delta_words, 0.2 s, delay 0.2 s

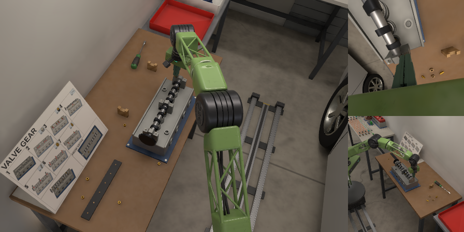R 121 1058 1000, 0 100 0, -88 0 48, 0. Base. Camera 1205, 9 81 58, 99 -11 0

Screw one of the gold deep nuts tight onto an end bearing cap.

R down 3 ccw 28 open 1 B500500500
